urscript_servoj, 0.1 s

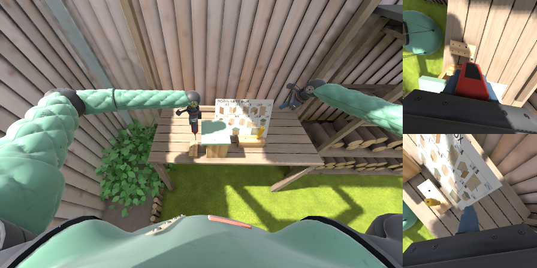R joints 59 71 -71 97 83 -55 -41, 804 -517 1063, 36 24 -90, 86 -45 22, 0. L joints 75 33 -97 105 74 -77 -17, 702 38 996, -1 -3 -100, 100 -1 -1, 42. Torso joints 891. Base. Head 0 52. Camera 142 -6 1642, 61 0 -79, 0 -100 0
servoj([1.0337, 1.2394, -1.2383, 1.6974, 1.4516, -0.9616, -0.7185]) # right
rq_move(255) # right
servoj([1.3117, 0.5802, -1.6893, 1.8375, 1.2944, -1.3510, -0.2889]) # left
rq_move(158) # left
set_torso([0.891])
set_base([0.000, 0.000, 0.0000])
set_head([0.0004, 0.9055])

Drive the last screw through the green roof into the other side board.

servoj([1.0335, 1.2401, -1.2384, 1.6986, 1.4514, -0.9611, -0.7181]) # right
servoj([1.3014, 0.5739, -1.6964, 1.8301, 1.2699, -1.3431, -0.2804]) # left
rq_move(179) # left
